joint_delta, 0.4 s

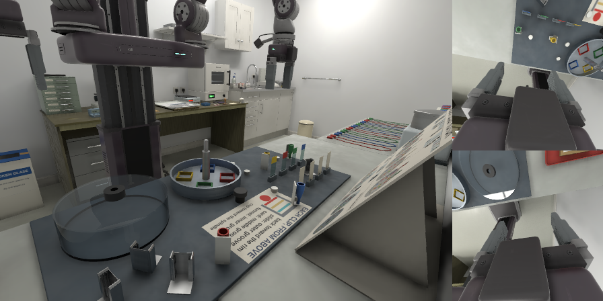R joints 40 16 27 118 0 19 -40, 288 -379 1101, 0 0 -100, 0 -100 0, 94. L joints 16 26 22 107 0 25 -16, 404 288 1093, 0 0 -100, 0 -100 0, 94. Torso joints 902. Base. Camera 815 -388 1129, -65 68 -34, 71 70 3

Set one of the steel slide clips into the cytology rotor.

R500498500501500502500500 L501500497504500499499500 T456 B500500500
